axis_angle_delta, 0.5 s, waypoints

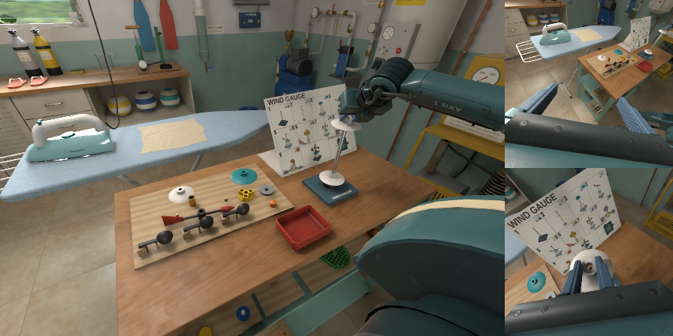R 441 -628 278, 58 -44 -68, -60 -80 0, 24. L 370 389 391, 57 -62 -53, -77 -63 -9, 110. Base. Head -35 36. Camera 101 -50 533, 67 -46 -58, -57 -82 0

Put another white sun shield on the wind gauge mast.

right position: 0.1 -0.1 -12.8; rotation: -0.69 -0.73 -0.05 0.5; gripper: 0.0
base: 0.0 0.0 0.0
